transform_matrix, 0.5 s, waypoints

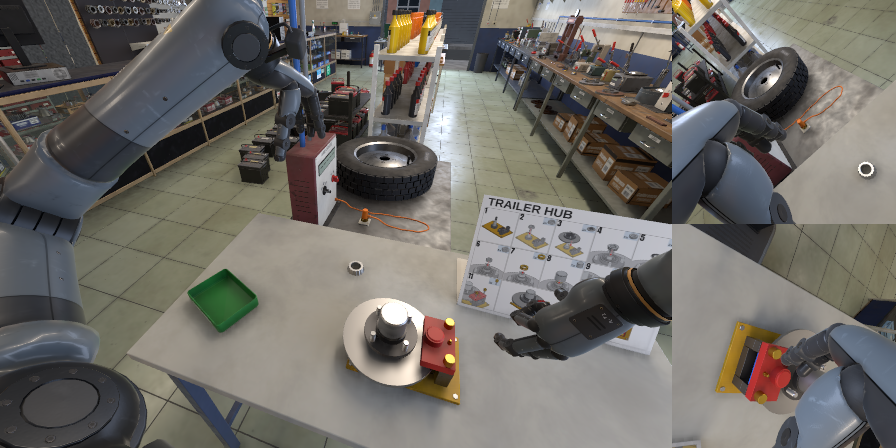R 500 -139 1104, 68 22 -70, -70 50 -52, 96, tips 17 -13 122, 29 106 123, 6 107 125, -13 40 67. L 529 296 1316, 0 0 -100, -100 0 0, 96, tips 17 13 122, 29 -106 123, 6 -107 125, -18 -107 121. Head 25 37. Camera 129 37 1496, 72 34 -61, 43 -90 0
right matrix: -0.239 -0.696 0.677 0.500 -0.839 0.499 0.217 -0.139 -0.489 -0.516 -0.703 1.104; gripper: 0.096; thumb: 0.017 -0.013 0.122; index: 0.029 0.106 0.123; middle: 0.006 0.107 0.125; ring: -0.013 0.040 0.067
left matrix: 0.001 -1.000 -0.001 0.529 -1.000 -0.001 0.000 0.296 0.000 0.001 -1.000 1.316; gripper: 0.096; thumb: 0.017 0.013 0.122; index: 0.029 -0.106 0.123; middle: 0.006 -0.107 0.125; ring: -0.018 -0.107 0.121
head: 0.442 0.654

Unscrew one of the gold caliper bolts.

right matrix: -0.839 -0.379 0.389 0.468 -0.412 0.911 0.000 -0.148 -0.355 -0.160 -0.921 1.054
left matrix: 0.001 -1.000 -0.001 0.529 -1.000 -0.001 0.000 0.297 0.000 0.001 -1.000 1.316
